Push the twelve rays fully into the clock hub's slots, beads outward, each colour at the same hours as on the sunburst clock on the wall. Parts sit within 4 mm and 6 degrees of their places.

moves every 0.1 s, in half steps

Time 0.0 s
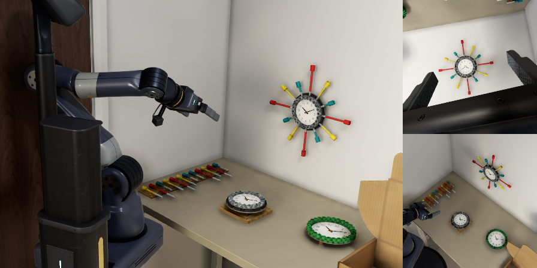C518 R504611634560555558426511566110e389584624

R502500501500500500460
R504500499498498499460
R507500496497498497460
R519498493491492493460
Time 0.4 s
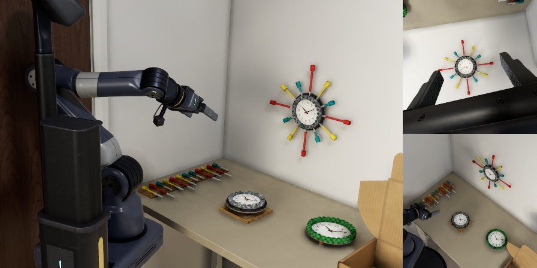C518 R505611633560555558425514564086e390583624

R530494488482484489460
R545494481471474484460
R557494481463464477460
R564496487458456474461
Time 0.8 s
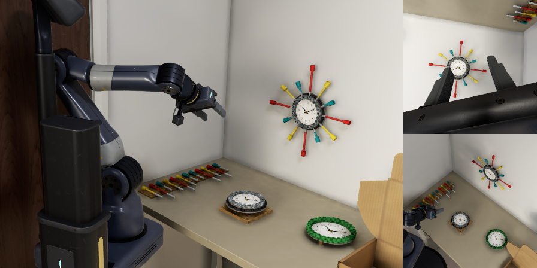C518 R515610630555560558417537541050e400575620

R566498495458450472500
R565502506458444472500
R560506515460442472500
R560510525464440471500
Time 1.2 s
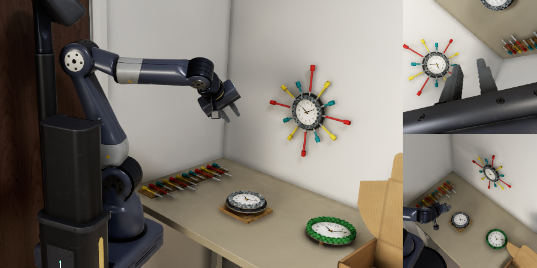C518 R529611632544568558421560490024e418567612

R555512534468440472500
R550516543470440473500
R546520552472438474500
R544524560475434472500
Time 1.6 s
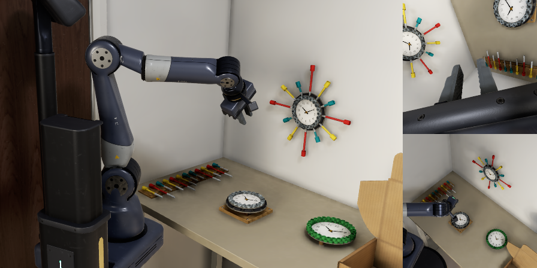C518 R540615642531574560449566445024e436563607

R539526567476434473500
R533530574478434473500
R526534580480434474500
R520536584483434472500
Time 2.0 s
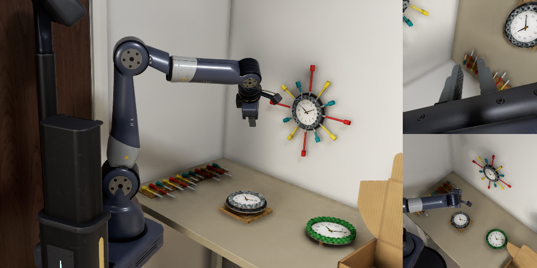C518 R546622658516579559497560420024e453563608

R515540589485432473500
R507544593487432473500
R500548596489432474500
R494550596490430475500
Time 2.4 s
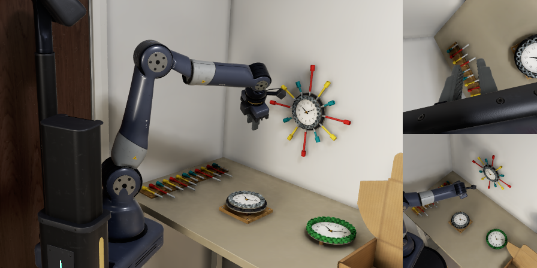C518 R548632679503583555549547427024e467566615

R487554598492430475500
R481558598492432475500
R475562599494430476500
R467564597496430478500
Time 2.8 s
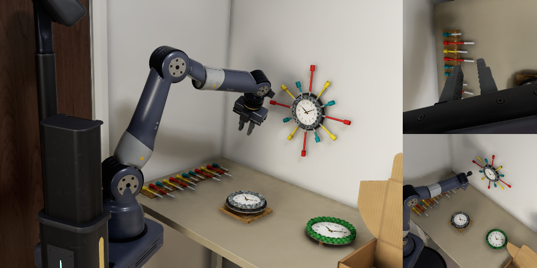C518 R543645700491587548587531461024e478572627

R461570597496430478500
R455574593498430479500
R452576588500432479500
R450580584502432480500
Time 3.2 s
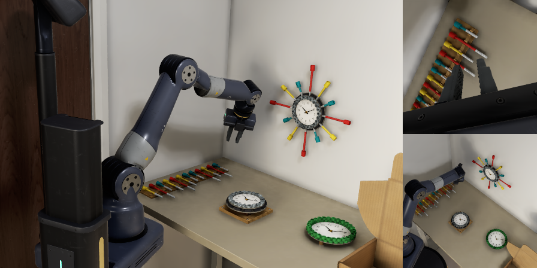C518 R533661721482590539598515510024e485580642

R445582578501432482500
R445584572502434484500
R447582564502438484500
R452574553502446486500
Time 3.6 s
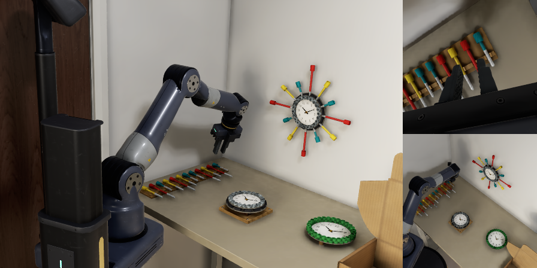C518 R522680736477593529583504555024e487590657

R460558539503458490500
R475538522504472493500
R487518509501486496500
R495506503
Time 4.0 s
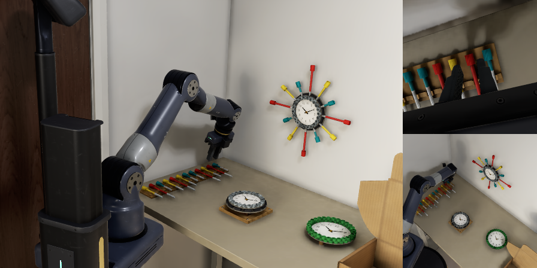C518 R517687741476594526572500569024e486596664

hold
R501498498502500501500
hold
hold
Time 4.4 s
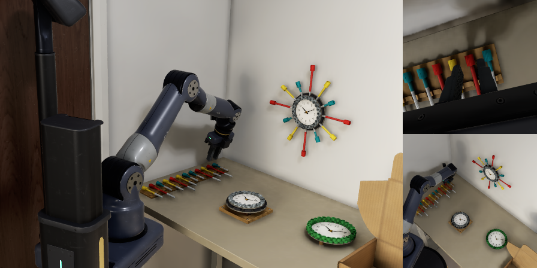C518 R517687741475593526572499569024e486596664

R496510501
R492528506
R489540509
R489538509
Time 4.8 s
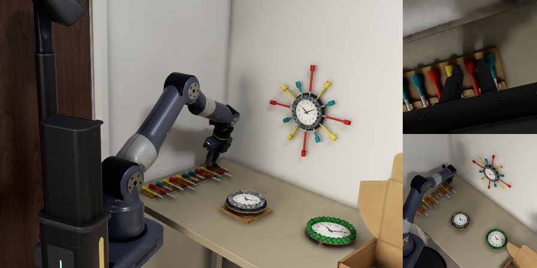C518 R515694743475593526572500569024e487599666

R492530506
R493520502
R496510501
hold
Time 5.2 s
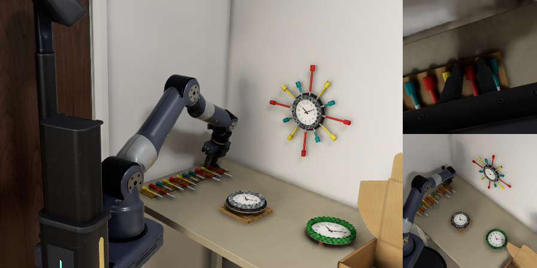C518 R514698744475593526572499569024e487601668

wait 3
R499498498
hold
R499496498
hold
hold
R499500498500500500485
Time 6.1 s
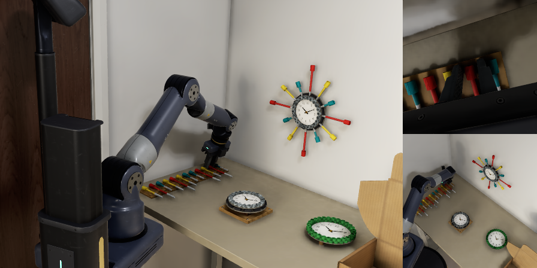C518 R514698744475593526572499569024e487601668

hold
R501498498
hold
hold
hold
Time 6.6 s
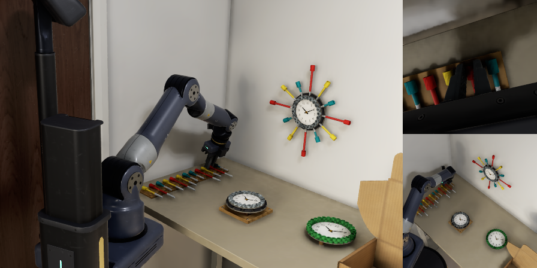C518 R514698744475593526572499569014e487601668

R499498498500500500496
R499492498500500500504
R499482498
R503464497
R505446495500502500500
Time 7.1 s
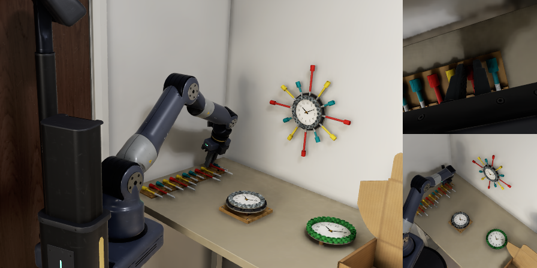C518 R514694743475593526572500569013e486599667

R518438486500510500500
R535442472501520498500
R556460455500536500500
R574478444500552500500
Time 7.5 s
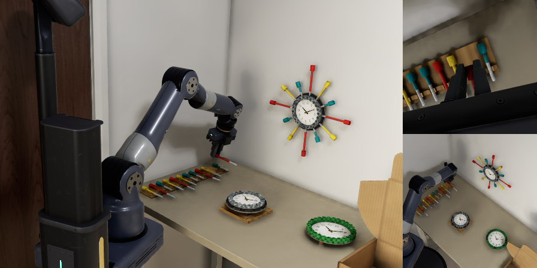C518 R521683738480593530582499557013e486592660

R589490433500564500500
R592496430500570500500
R595498427501574498500
R596500425501576498500
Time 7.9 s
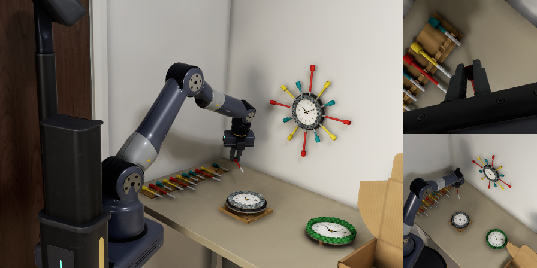C518 R541682723497593536600500510013e490587650

R595498427500576500500
R595498429500576500500
R595498427501574498500
R595498427499568498500
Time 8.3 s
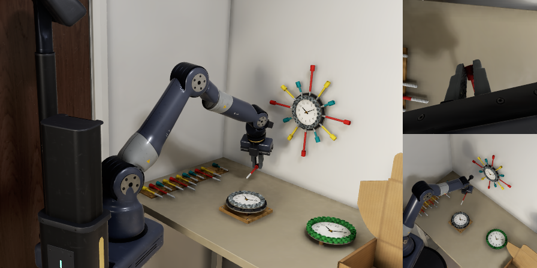C518 R562681708517593533589500455013e493586644

R590500430498556499500
R582504436500540500500
R568514442500524500500
R543522456501510498500
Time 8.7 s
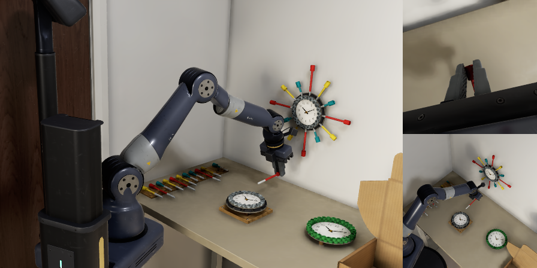C518 R580683694525593526571500429013e500590640

R519530468501504498500
R502530480
R493524488
R491514493
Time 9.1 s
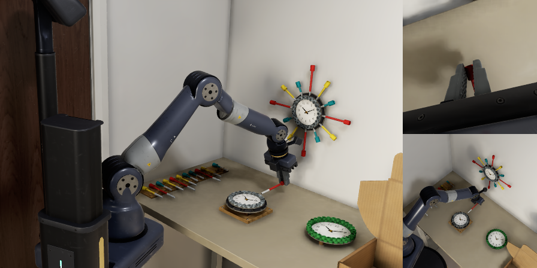C518 R582689689527593526569500428013e503592639

R497506497
hold
hold
hold
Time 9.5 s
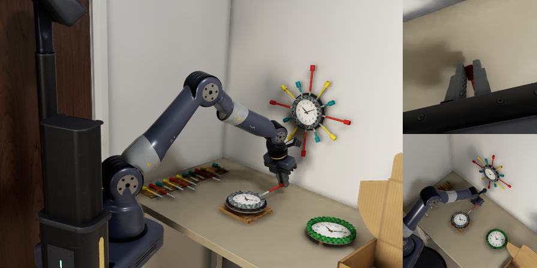C518 R582690689527593526569500428013e503592639

R496498499498500501500
R495502496495500505500
R491504493493500509500
R492506492
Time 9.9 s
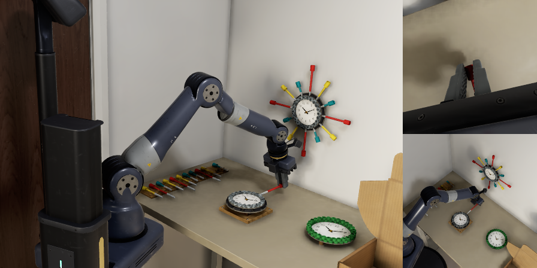C518 R581691688523595522569500428013e504593639

R492504492
R492504492
R492504492
R491504493
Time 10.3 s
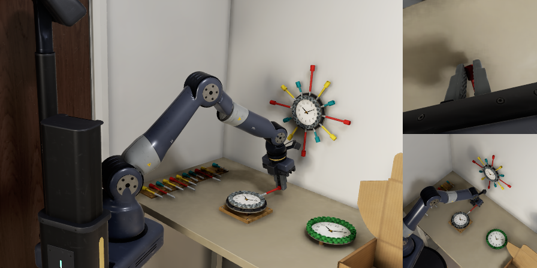C518 R580692686523595522569500428013e503592639

R490500493
R490498491
R490498491
R489500489
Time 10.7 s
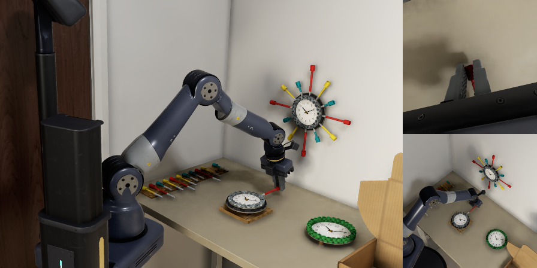C518 R578692685523595522569500428013e502591638

R489498489
R489498489
R488498490
R488498490
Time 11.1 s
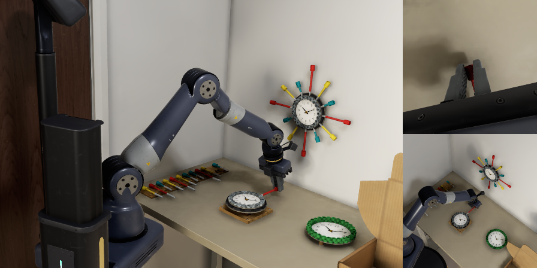C518 R576692683523595523569500428013e501589637

R489498489
R487498488
R489498489
R490498491
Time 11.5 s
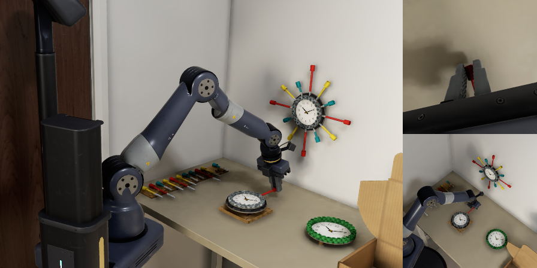C518 R575692682524594523569500428013e500588636

R492500492
R490500491
hold
hold
R490502491497500503511
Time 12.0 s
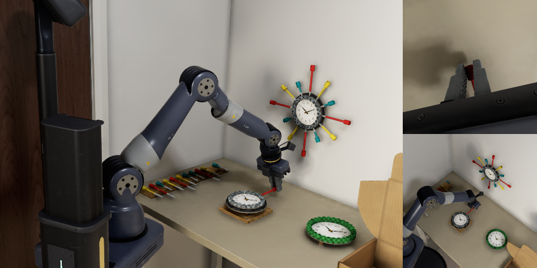C518 R575692682524594523569500428013e500587636

R492502492
R495500495
R501498502
hold
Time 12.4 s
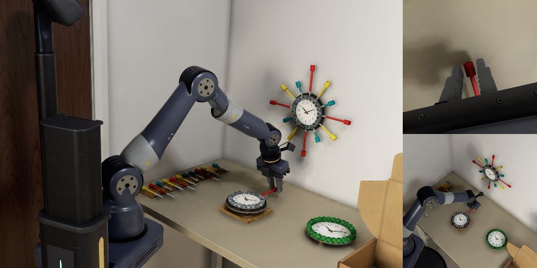C518 R574692681523595522569500428024e500588636

R500492500
R500480500
R495466503500498500500
R488456507500496500500
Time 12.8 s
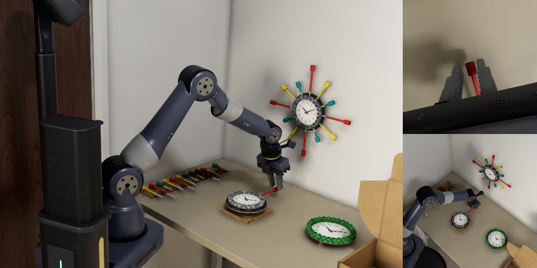C518 R574689681522595522570500428024e499586635

R473452522500486500500
R454460539501472498500
R430476557501456498500
R414490570502440501500
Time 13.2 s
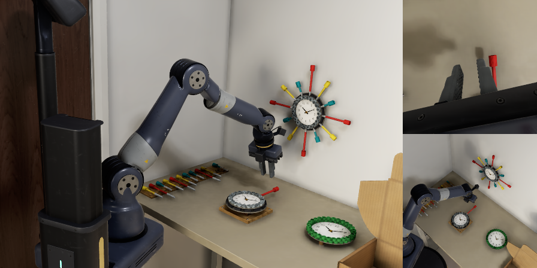C518 R564680690519595526583499444024e492582636

R405496579502430501500
R398498584502422501500
R397498586502420501500
R397500586504420501500
